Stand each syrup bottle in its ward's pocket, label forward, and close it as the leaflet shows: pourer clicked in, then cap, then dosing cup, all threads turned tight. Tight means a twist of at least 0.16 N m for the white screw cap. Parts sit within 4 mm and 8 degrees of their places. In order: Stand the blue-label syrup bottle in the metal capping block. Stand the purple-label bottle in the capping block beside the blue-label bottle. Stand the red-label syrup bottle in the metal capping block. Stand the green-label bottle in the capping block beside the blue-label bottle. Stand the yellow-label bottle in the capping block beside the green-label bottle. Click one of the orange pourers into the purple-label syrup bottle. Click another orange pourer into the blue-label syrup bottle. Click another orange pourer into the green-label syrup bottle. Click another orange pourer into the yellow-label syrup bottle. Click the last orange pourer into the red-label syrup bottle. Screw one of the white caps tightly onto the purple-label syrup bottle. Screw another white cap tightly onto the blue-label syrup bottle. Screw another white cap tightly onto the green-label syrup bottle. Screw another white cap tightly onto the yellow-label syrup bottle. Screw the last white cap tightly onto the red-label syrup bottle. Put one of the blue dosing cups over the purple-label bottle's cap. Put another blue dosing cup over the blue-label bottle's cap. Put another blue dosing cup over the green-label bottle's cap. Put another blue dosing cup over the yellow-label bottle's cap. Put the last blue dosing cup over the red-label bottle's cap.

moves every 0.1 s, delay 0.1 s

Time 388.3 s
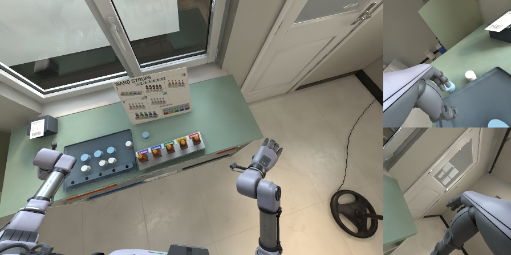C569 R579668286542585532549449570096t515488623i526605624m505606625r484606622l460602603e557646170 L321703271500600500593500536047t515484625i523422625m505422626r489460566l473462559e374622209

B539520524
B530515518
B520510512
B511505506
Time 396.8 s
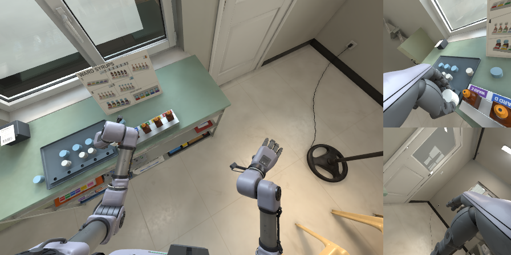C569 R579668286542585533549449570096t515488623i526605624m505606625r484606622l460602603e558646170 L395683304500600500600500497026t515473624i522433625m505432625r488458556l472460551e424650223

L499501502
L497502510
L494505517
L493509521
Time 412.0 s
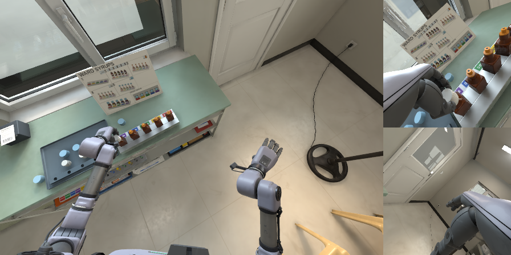C569 R579668286542585533549449570096t515488623i526605624m505606625r484606622l460602603e558646170 L392696312499600499514499401026t515473624i522433625m505432625r488458558l473462554e395640207

L499500500500552499500r500499499l500499498
L499500500500551498500
L499500500499552498500
L499500501500553499500
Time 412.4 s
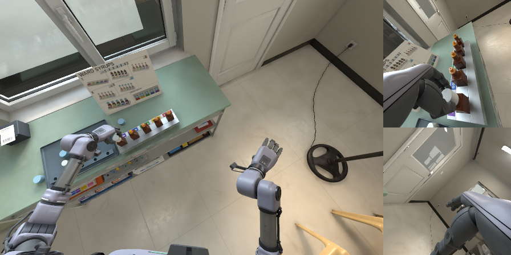C569 R579668286542585533549449570096t515488623i526605624m505606625r484606622l460602603e558646170 L392696311499600500442499419026t516473624i522433625m505432625r488457556l472461551e379628214

L500499501500555499500
L500500501499556499500
L500500501499556499500
L500500501499555499500
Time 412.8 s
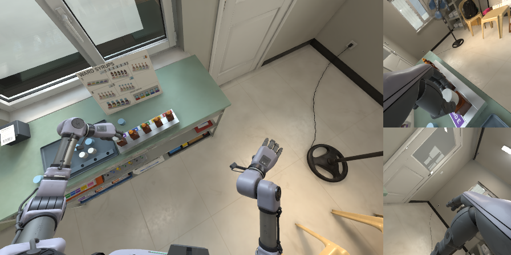C569 R579668286542585533549448570096t515488623i526605624m505606625r484606622l460602603e557646170 L392696311499600501401499484026t516473624i522433625m505432625r488457556l472461551e385630234

L501499500498547499500
L502499500498528500500
L501499500499512501500
Lt500480494l500499500
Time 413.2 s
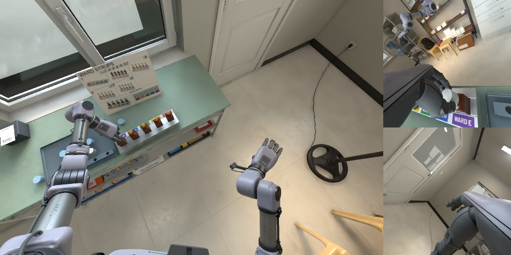C569 R579667286542585533549448570096t515488623i526605624m505606625r484606622l460602603e557646170 L392696312501600501411500545026t516473624i522433625m505432625r488457556l472461551e397630253

L500500500499501500500
hold
hold
L501500500500498500500t500486496i500507498m500508498
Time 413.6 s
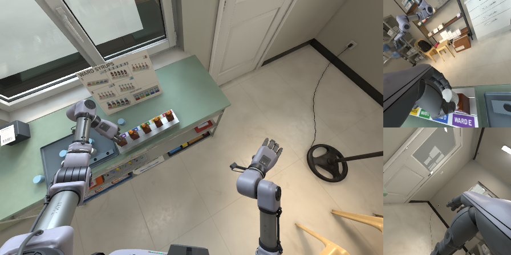C569 R579668286542585533549449570096t515488623i526605624m505606625r484606622l460602603e558646170 L391696312500600500412500548026t515473624i522433625m505432625r488457556l472460551e399630254

L501500500500497500500t500496499i500502499m500502499
L500500500500496500500t500501500i500499500m500499500
L500500500500494500500
L500500500500484500500i500499500m500499500
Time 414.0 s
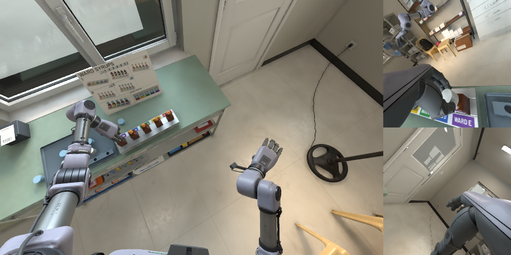C569 R579668286542585533549449570096t515488623i526605624m505606625r484606622l460602603e558646170 L392696312500600500410500545028t515475624i522432625m505431625r488457556l472460551e398630253

L500500499500472500500t500501500i500499500
L500500499500462499500t501503500i500497500m500497500
L500500499500456499500t501504500i500496500m500497500
L500500500501454499500i500497500r500500501l500501501
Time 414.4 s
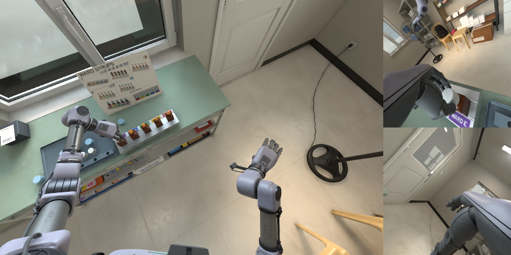C569 R579668286542585533549449570096t515488623i526605624m505606625r484606622l460602603e558646170 L392696312499600499400499510032t515477624i523430625m505429625r488457556l472460551e390631243

L501500499501453500500t500502500i500499500r500502505l500501504
L501500499501454500500r500503506l500501504
L501500500501453500500r500502507l500501505
L501500500501454500500r500501505l500501504
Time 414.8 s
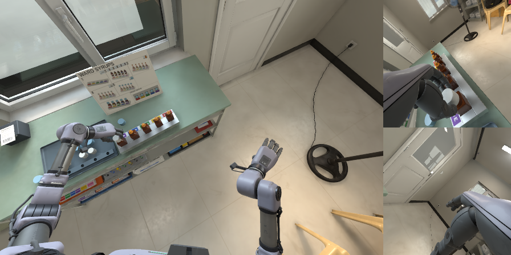C569 R579668286542585533549449570096t515488623i526605624m505606625r484606622l460602603e558646170 L392696311499600499416498445038t515480624i523427625m505427625r489459560l473461554e380628223

L501500500502454499500l500501504
L501500501502454500500r500500502
L501500501501456500500
L502500501501472500500
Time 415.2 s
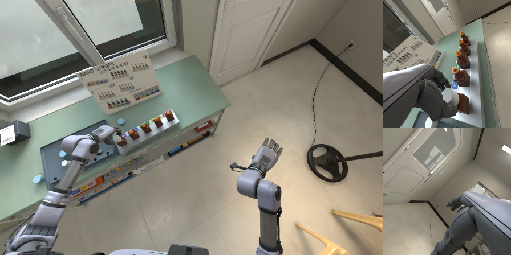C569 R579668286542585533549449570096t515488623i526605624m505606625r484606622l460602603e558646170 L392696311500600499468499405038t515480624i523427625m505427625r489460565l473462559e383631210

L501500500501490501500
hold
L499500500
Lt500498500i500501500m500502500
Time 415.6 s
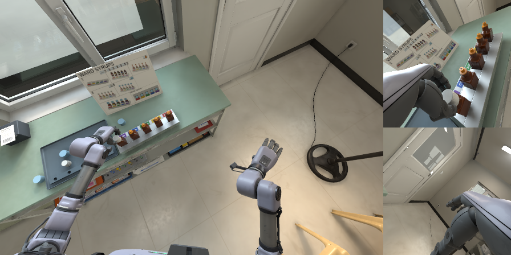C569 R579668286542585533549449570096t515488623i526605624m505606625r484606622l460602603e558646170 L392696312500600500493500400038t515480624i523427625m505427625r489460566l473462559e388635207

L500500500500502500500t500495500i500505500m500505500
L500500500500505500500t500492500i499508500m500509500
L499500500500509500500t500496500i500504500m500505500
L499500500500515500500t500501500i500505500m500501500
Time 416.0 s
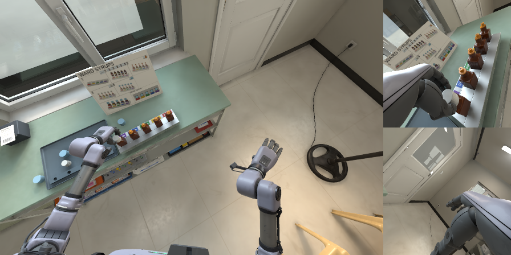C569 R579668286542585533549449570096t515488623i526605624m505606625r484606622l460602603e558646170 L392696312500600500489500401030t515476624i522431625m505431626r489460566l473462559e388635207

L499500500500524500500t500495499i500501500m500503499
L500500500500531500500t500486497i500505499m500507498r500500498l500500498
L499500500500534500500t501478494i499508497m500510496r500500497
L499500500500536500500t501478494i499510497m500511496l500500498
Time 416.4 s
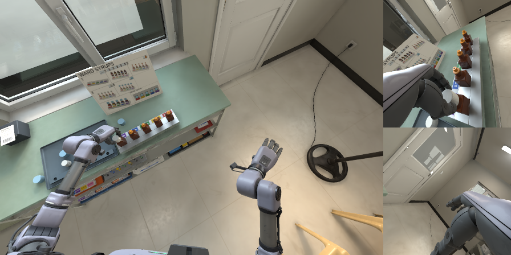C569 R579668286542585533549449570096t515488623i526605624m505606625r484606622l460602603e558646170 L392696312500600500458500409028t516475624i522433626m505433626r489460566l473462559e381630211

L499500500500537499500t500478494i499511497m500512496r500500497l500500498
L500499500500536499500r500500497l500500498
L500499500499536500500l500500498
L500500501499536500500r500500497l500500498
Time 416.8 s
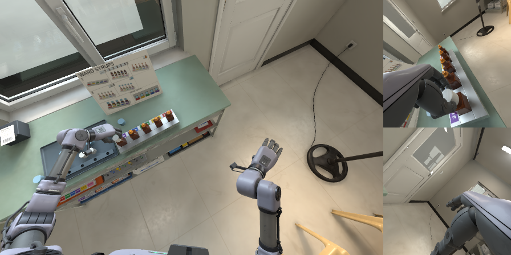C569 R579668286542585533549448570096t515488623i526605624m505606625r484606622l460602603e557646170 L392696311500600500418500442026t517474624i522433625m505433626r489460562l473462556e379627222

L500500501499537500500
L500500500500536499500t495479494i499512497r500499497l500499498
L500499500500527499500
L500500500500499500500t492479493m500510496r500499498l500499498
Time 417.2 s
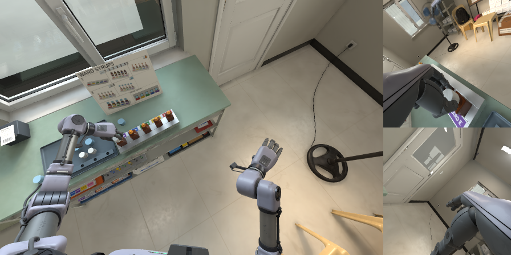C569 R579668286542585533549448570096t515488623i526605624m505606625r484606622l460602603e557646170 L392696312500600501401500490025t522473625i522433625m505434626r489460559l473462554e386630236

hold
hold
Lt495480493r500499499l500499499
hold
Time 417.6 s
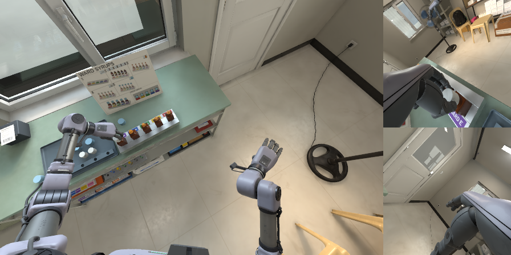C569 R579668286542585533549449570096t515488623i526605624m505606625r484606622l460602603e558646170 L392696312500600501401500488025t518474625i522433626m505434626r488459557l472461552e386630236

Lt496481494i499511497m500509496r500499499
Lt498491498i500505499m500504499
L500499500t500500501i500499500m500500501r500501501l500501501
Lt500501500m500499500r500501501
L500499500i500499500
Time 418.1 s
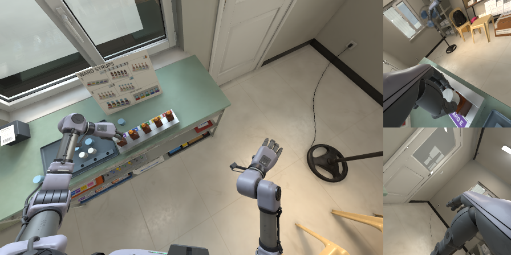C569 R579668286542585533549449570096t515488623i526605624m505606625r484606622l460602603e558646170 L392696312500600501401500488028t518475625i522432626m505433626r488458556l472460552e386630236

L500499500t500500499i500499500m500499499
Lt500501500i500498500m500498500
L500499500t499505500i500495500m500493500r500500501l500500501
Lt498509500i501493500m500491500r500501505l500501504
Lt498506500r500501505l500501505
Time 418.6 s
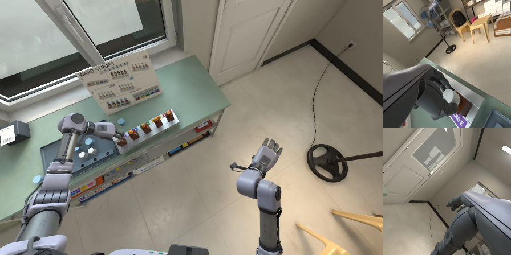C569 R579668286542585533549449570096t515488623i526605624m505606625r484606622l460602603e558646170 L392695312500600501401500489036t518479625i523428626m505428626r488459557l473461553e386630236

Lt498499500i500501500m500501500r500501506l500501505
L500492500t499499500i500500499m500500499r500500505
L499482499500499500500t499501500i500498500m500499500r500500504l500501502
L487479497500489500500m500497500
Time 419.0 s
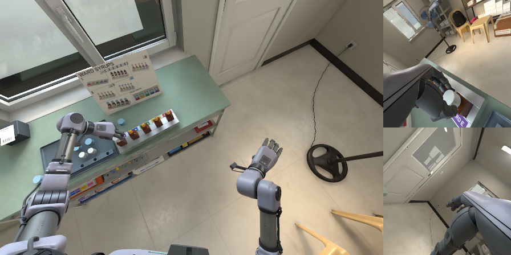C569 R579668286542585533549449570096t515488623i526605624m505606625r484606622l460602603e557646170 L392693312500600501401500489041t515481625i523425625m505425625r489460564l473462558e385629236

L473481494500477500500m500498500l500500501
L460490491500465500500
L453501490500458499500
L449508488500454499500
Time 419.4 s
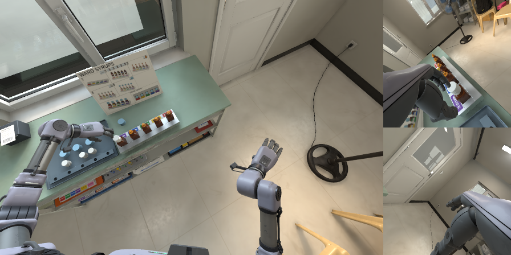C569 R579668286542585533549449570096t515488623i526605624m505606625r484606622l460602603e558646170 L380687309499600500412499453046t515484625i523422626m505422625r489460566l473462559e372618226

L447509488500454500500
L448509489501455501500
L448509489501455501500
L453508488501457500500
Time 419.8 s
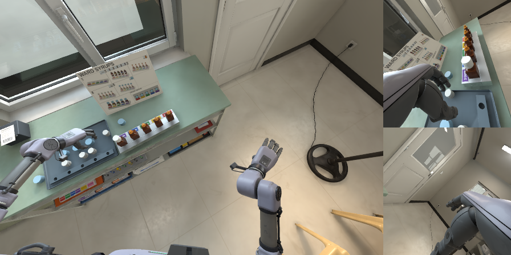C569 R579668286542585533549449570096t515488623i526605624m505606625r484606622l460602603e558646170 L358691304499600499460499408047t515484625i523422626m505422625r489460566l473462559e361603215

L459507487501461500500
L465507485501463501500
L470508483501465501500
L474508481501466501500
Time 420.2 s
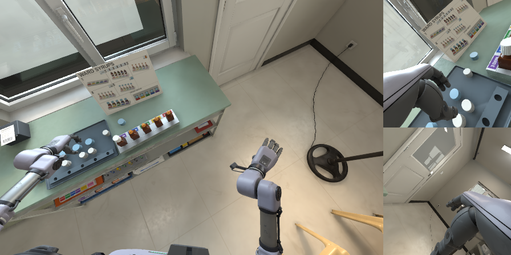C569 R579668286542585533549449570096t515488623i526605624m505606625r484606622l460602603e558646170 L341693299500600499515499401047t515484625i523422626m505422625r489460566l473462559e361602208

L472509477500463501500
L469509474500458501500
L468509472500455501500
L468509471501455501500
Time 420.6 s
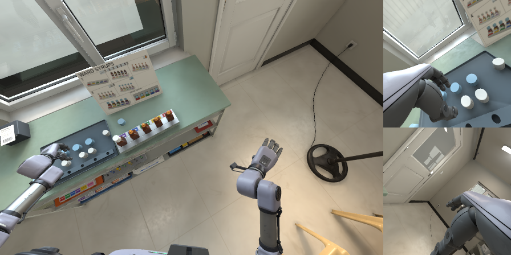C569 R579668286542585533549449570096t515488623i526605624m505606625r484606622l460602603e558646170 L329697289500600499566499425047t515484625i523422626m505422625r489460566l473462559e363606203

L469509472500456501500
L470508473500459501500
L476507478500466500500
L482506483499474500500
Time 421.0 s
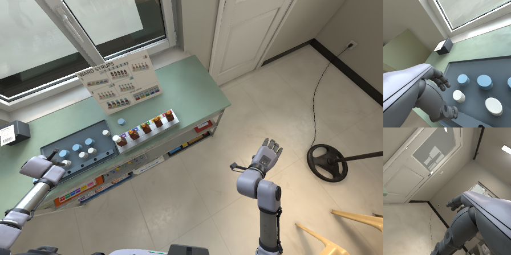C569 R579668286542585533549448570096t515488623i526605624m505606625r484606622l460602603e558646170 L316700277500600501597500478047t515484625i523422626m505422625r489460566l473462559e367612203

L490503490499484500500
hold
hold
hold
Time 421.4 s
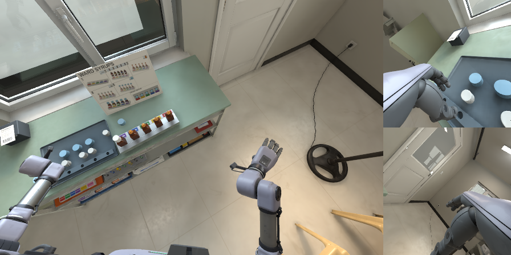C569 R579668286542585533549449570096t515488623i526605624m505606625r484606622l460602603e558646170 L312701274500600500600500497047t515484625i523422626m505422625r489460566l473462559e368615206

hold
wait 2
L497507505
L495515510
L496522515500499501500
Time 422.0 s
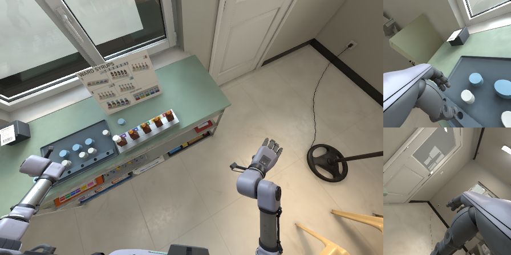C569 R579668286542585533549449570096t515488623i526605624m505606625r484606622l460602603e558646170 L312702275500600500600500496047t515484625i523422626m505422625r489460566l473462559e370617207

L495526517
L497528513
L498527508
L499523502
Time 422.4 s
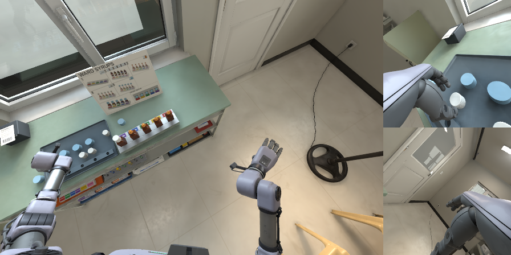C569 R579667286542585533549448570096t515488623i526605624m505606625r484606622l460602603e557646170 L310713281500600500600500497047t515484625i523422626m505422625r489460566l473462559e380629221

L501517501
L501509500
L500503500
L499501499500500500500
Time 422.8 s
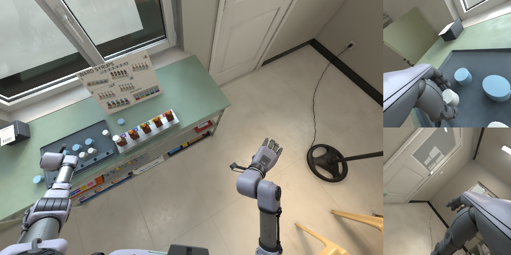C569 R579668286542585533549448570096t515488623i526605624m505606625r484606622l460602603e557646170 L310720282500600500600500497047t515484625i523422626m505422625r489460566l473462559e386632230

hold
hold
Lt500497500i500503500m500502500
Lt500494500i499506500m500505500
Lt500490500i499509500m500509500
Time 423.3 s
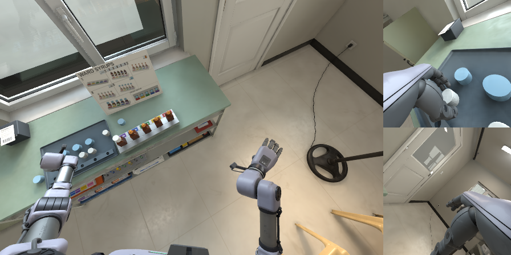C569 R579668286542585533549449570096t515488623i526605624m505606625r484606622l460602603e558646170 L310720281500600500600500497046t515483625i523423626m505422625r489460566l473462559e386632230

Lt500489500m500510500
Lt500495500i499507500m500505500
Lt500500499i500503500m500501500
Lt501494498i500505499m500503499
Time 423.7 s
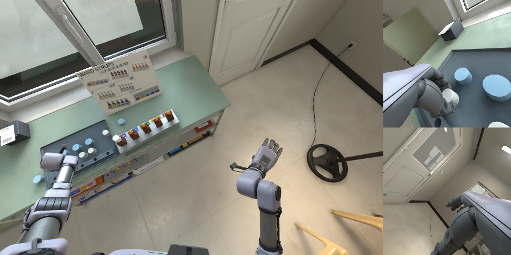C569 R579668286542585533549449570096t515488623i526605624m505606625r484606622l460602603e558646170 L310720281500600500600500497029t515475625i522431626m505431626r489460566l473462559e386632230

Lt501486496i500507498m500506498r500500497l500500497
Lt502481495i499509497m500508497
Lr500500497
Lm500508497r500500497l500500498
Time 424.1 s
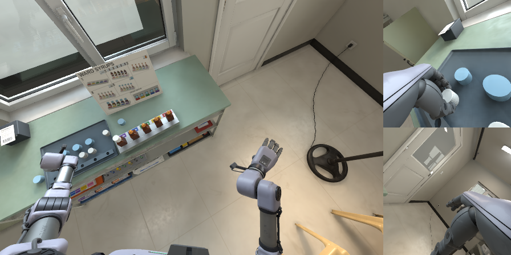C569 R579668286542585533549449570096t515488623i526605624m505606625r484606622l460602603e558646170 L310720281500600500600500497027t515474624i522433626m505432625r489460564l473462557e386632230

Ll500500498
Lr500500497l500500498
L500498500r500499497l500500498
L500489500
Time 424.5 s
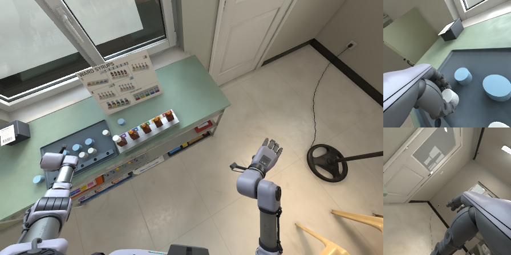C569 R579668286542585533549449570096t515488623i526605624m505606625r484606622l460602603e558646170 L310720281500600500600500497026t515474624i522433625m505432625r489460560l473462555e386632230

L499478500r500499497l500499498
L498462499
L500449500
L508440503r500499499l500499499
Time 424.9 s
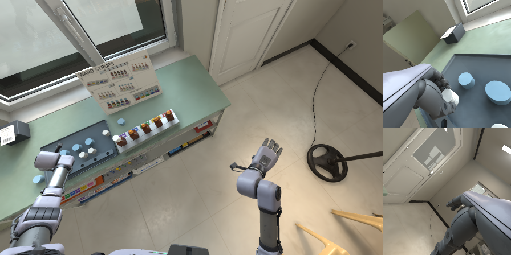C569 R579668286542585533549449570096t515488623i526605624m505606625r484606622l460602603e558646170 L310711281499600500600501497026t515474624i522433625m505432625r488459557l473462553e380628220

L520441507500499499500
L539457513499498499500
L555474518499498499500
L563488520500497498500
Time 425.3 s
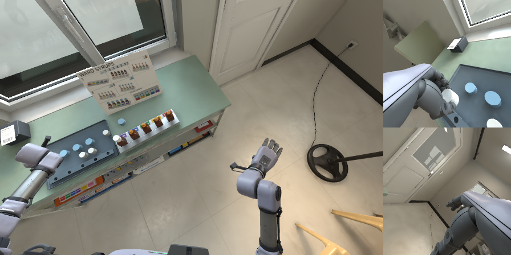C569 R579668286542585533549449570096t515488623i526605624m505606625r484606622l460602603e558646170 L318688284498600500600502499026t515474624i522433625m505432625r488458556l472461552e365610209

L565494520500497499500
L563498521499497499500
L565499522500497499500
L566499523500497499500
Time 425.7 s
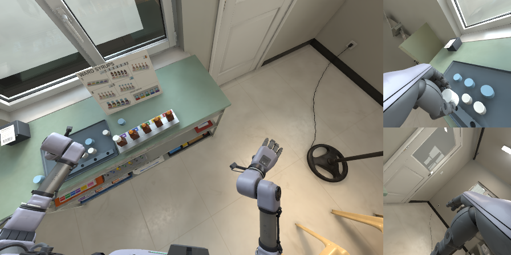C569 R579668286542585532549448570096t515488623i526605624m505606625r484606622l460602603e557646170 L345685292499600500600501503026t515474624i522433625m505432625r488458556l472461552e375624211

L565499521500496500500
L566498522500496500500
L565499522499497500500
L566499522499497500500
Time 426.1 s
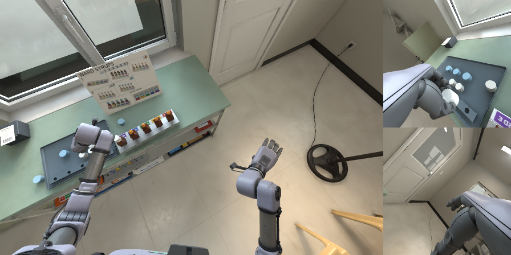C569 R579667286542585533549448570096t515488623i526605624m505606625r484606622l460602603e557646170 L372684301500600500600500508026t515474624i522433625m505432625r488458556l472461552e401643220

L567499522500497500500
L562499521500497500500
L555499518
L544498515500498499500
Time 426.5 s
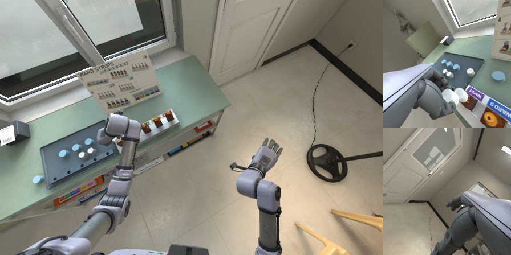C569 R579667286542585532549448570096t515488623i526605624m505606625r484606622l460602603e557646170 L399683310499600500599501512026t515474624i522433625m505432625r488458556l472461552e431650232

L530499510
L515500505500499500500
L505500502
hold
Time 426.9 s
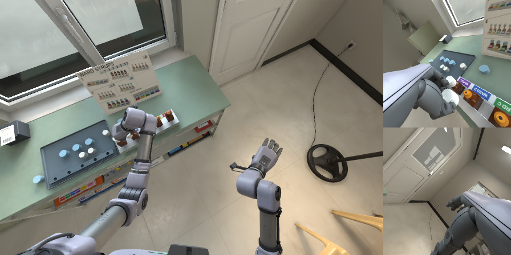C569 R579668286542585533549448570096t515488623i526605624m505606625r484606622l460602603e557646170 L413683314500600500599500514026t515474624i522433625m505432625r488458556l472461552e444649238

L500500500
hold
hold
hold
L496502508
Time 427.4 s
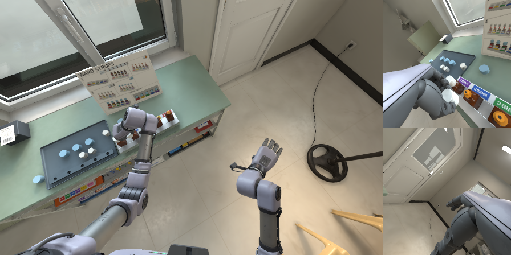C569 R579668286542585533549449570096t515488623i526605624m505606625r484606622l460602603e558646170 L413683314500600500599500515026t515474624i522433625m505432625r488458556l472461552e444649238

L493505516
L491509521
L492513519
L495516511
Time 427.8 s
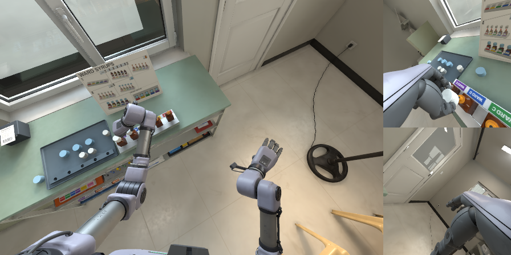C569 R579668286542585533549448570096t515488623i526605624m505606625r484606622l460602603e558646170 L411686321500600500599500515026t515474624i522433625m505432625r488458556l472461552e442647243

L498515504
L500511500
L500507500
L500505500
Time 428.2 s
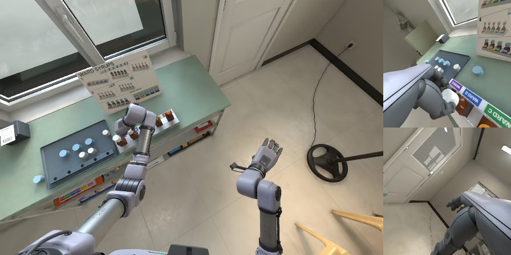C569 R579668286542585533549449570096t515488623i526605624m505606625r484606622l460602603e558646170 L410691323500600499599500514026t515474624i522433625m505432625r488458556l472461552e441646245

L500505500
L500504500
hold
hold
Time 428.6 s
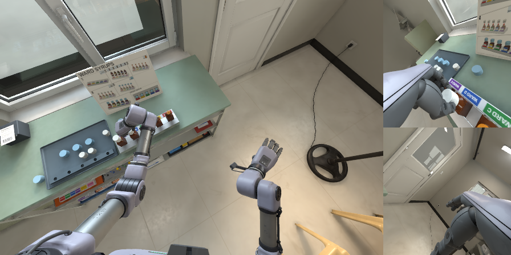C569 R579668286542585533549449570096t515488623i526605624m505606625r484606622l460602603e558646170 L410693323500600500599500515026t515474624i522433625m505432625r488458556l472461552e441646245

hold
L500503499
L500505500500502500500
L501504500500514500500
L501502500500528500500
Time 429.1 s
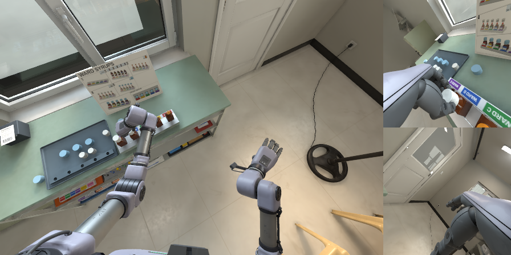C569 R579668286542585533549449570096t515488623i526605624m505606625r484606622l460602603e558646170 L410694323500600500599500511026t515474624i522433625m505432625r488458556l472461552e441646245

L501501499500541499500
L501501499501549499500
L501501499501553500500
L501501499501554500500
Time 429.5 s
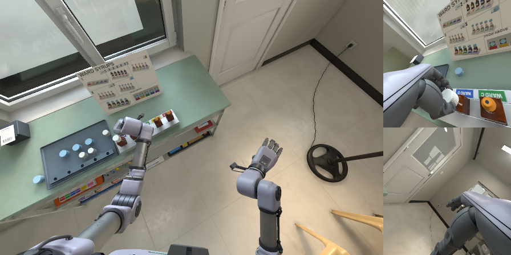C569 R579668286542585533549449570096t515488623i526605624m505606625r484606622l460602603e558646170 L410694323500600500588500452026t515474624i522433625m505432625r488458556l472461552e438650231

L501501499500554499500
L500501499500553499500
L500501499501554499500
L501500499501554499500
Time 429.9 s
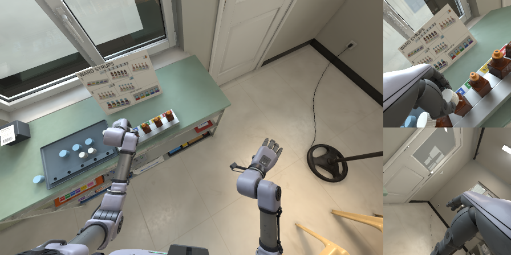C569 R579668286542585533549449570096t515488623i526605624m505606625r484606622l460602603e558646170 L410695322499600499528500404026t515474624i522433625m505432625r488458556l472461552e423650219

L500500499500554499500
L500501500500554499500
L500501500500553498500
L500501499499553498500
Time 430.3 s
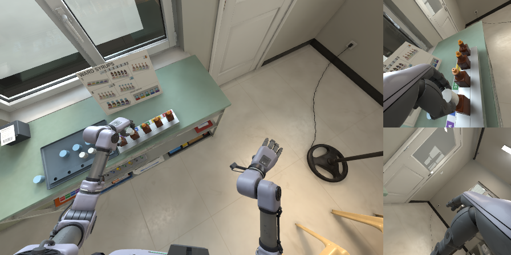C569 R579668286542585533549449570096t515488623i526605624m505606625r484606622l460602603e558646170 L410695322498600500451499413026t515474624i522433625m505432625r488458556l472461552e402643220

L499500500499553499500
L500500500499554499500
L500501500499554499500
L500501500499553499500
